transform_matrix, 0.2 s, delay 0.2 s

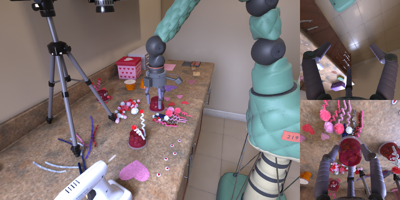R 240 -587 93, -1 0 -100, 77 63 -1, 62. L 492 -63 292, 0 0 -100, 0 100 0, 102. Camera 877 -346 482, -80 -35 -48, -38 93 -4
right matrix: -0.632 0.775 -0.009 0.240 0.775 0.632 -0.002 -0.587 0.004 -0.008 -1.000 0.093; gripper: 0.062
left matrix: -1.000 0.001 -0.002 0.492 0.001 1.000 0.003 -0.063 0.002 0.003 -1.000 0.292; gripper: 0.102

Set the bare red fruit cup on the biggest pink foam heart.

right matrix: -0.633 0.774 -0.003 0.339 0.774 0.633 0.002 -0.518 0.003 -0.001 -1.000 0.092; gripper: 0.058
left matrix: -1.000 0.001 -0.001 0.492 0.001 1.000 0.001 -0.063 0.001 0.001 -1.000 0.291
